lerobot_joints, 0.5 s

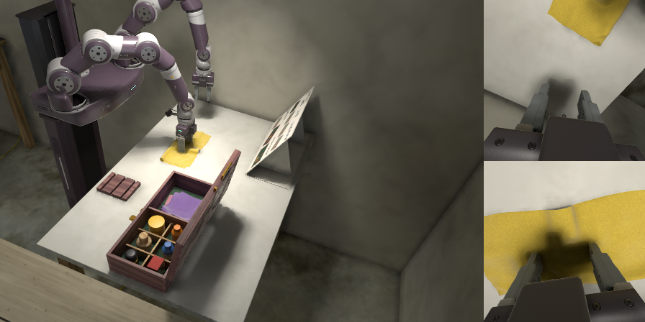R joints -40 50 32 74 0 23 38, 389 84 19, 0 0 -100, 4 -100 0, 72. L joints 20 34 6 125 0 15 -90, 366 300 142, 0 0 -100, -94 -34 0, 44. Torso joints 764. Base. Camera 972 -1059 1060, -20 73 -66, 93 35 11
{"right_j1.pos": -39.8, "right_j2.pos": 50.1, "right_j3.pos": 31.9, "right_j4.pos": 74.2, "right_j5.pos": -0.3, "right_j6.pos": 23.4, "right_j7.pos": 37.6, "right_grip.pos": 77, "left_j1.pos": 19.9, "left_j2.pos": 34.0, "left_j3.pos": 6.1, "left_j4.pos": 124.7, "left_j5.pos": 0.2, "left_j6.pos": 15.0, "left_j7.pos": -90.0, "left_grip.pos": 47, "t1.pos": 764.3, "forward.pos": 0.0, "left.pos": 0.0, "turn_left.pos": 0.0}

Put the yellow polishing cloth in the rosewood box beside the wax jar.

{"right_j1.pos": -40.1, "right_j2.pos": 50.2, "right_j3.pos": 31.5, "right_j4.pos": 73.9, "right_j5.pos": -0.3, "right_j6.pos": 24.1, "right_j7.pos": 37.9, "right_grip.pos": 77, "left_j1.pos": 19.9, "left_j2.pos": 34.0, "left_j3.pos": 6.1, "left_j4.pos": 124.7, "left_j5.pos": 0.2, "left_j6.pos": 15.0, "left_j7.pos": -90.0, "left_grip.pos": 47, "t1.pos": 764.4, "forward.pos": 0.0, "left.pos": 0.0, "turn_left.pos": 0.0}
